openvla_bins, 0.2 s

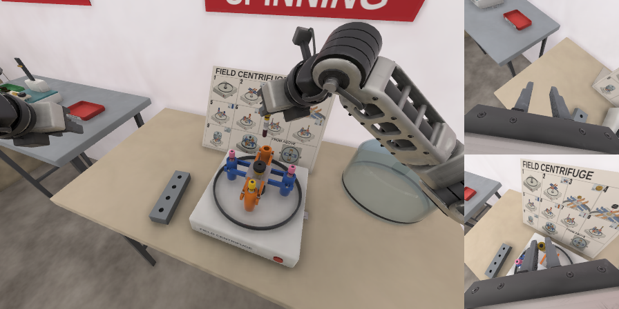R 84 -103 427, -26 6 97, 93 -24 26, 15. L -383 -56 430, -16 4 99, 97 -16 16, 34. Base. Head -1 44. Camera 492, 0 -73 -69

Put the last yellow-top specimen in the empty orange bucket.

135 139 143 128 132 130 27 128 128 128 128 128 128 78 128 128 128 128 128
